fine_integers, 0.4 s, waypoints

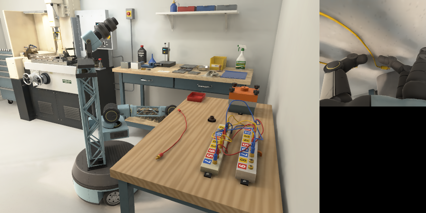R 781 -326 17, 21 -16 -96, 90 41 13, 25, tips 0 -26 158, 30 125 157, 0 23 160, -30 125 157. Base. Camera -103 -1674 1350, 31 89 -35, 94 -33 0
78068,-32593,1660,15694,24064,-206,2524,0,-2552,15787,3034,12453,15717,0,2303,16028,-3034,12483,15692,0,0,0

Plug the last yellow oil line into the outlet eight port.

78048,-32574,6,15680,24047,-185,2514,0,-2521,15779,3034,12389,15768,0,2258,15993,-3034,12438,15653,0,0,-2
